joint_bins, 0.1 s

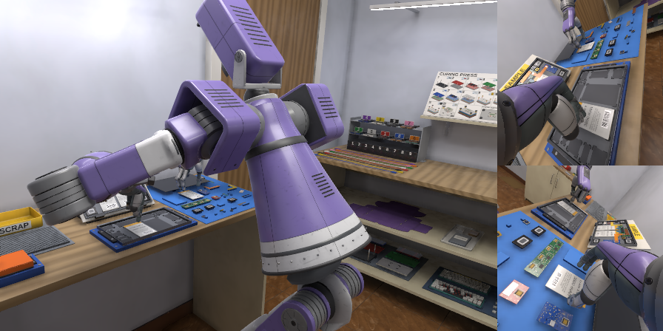R joints 86 36 -56 67 96 -78 -70, 564 -166 852, 0 0 -100, 1 100 0, 63, tips 15 8 124, 24 86 126, 6 86 125, -10 40 66. L joints 58 68 -51 130 56 -52 12, 404 169 854, 1 0 -100, -70 71 0, 0, tips 21 -44 80, 17 -46 124, 7 -43 74, -10 -40 66. Torso joints 414. Base. Camera -536 728 1316, 64 -72 -25, -74 -67 5

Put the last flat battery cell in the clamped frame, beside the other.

127 128 128 128 128 129 127 168 128 128 128 128 128 128 128 128 128 128 128 128 127 128 128 128 127 129 128 0 128 128 128 128 128 128 128 128 128 128 128 128 128 128 128 128
